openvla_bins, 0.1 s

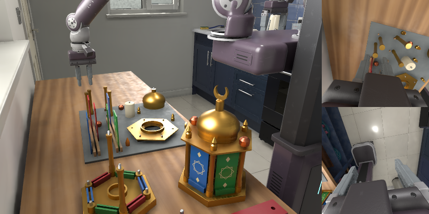R 506 -350 1179, 0 92 39, 92 -15 36, 94. L -297 -99 1017, 0 92 39, 93 -14 34, 30. Base. Camera 464, 0 -92 -39

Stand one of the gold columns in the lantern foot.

128 128 128 128 128 128 255 129 136 130 128 128 128 82 128 128 128
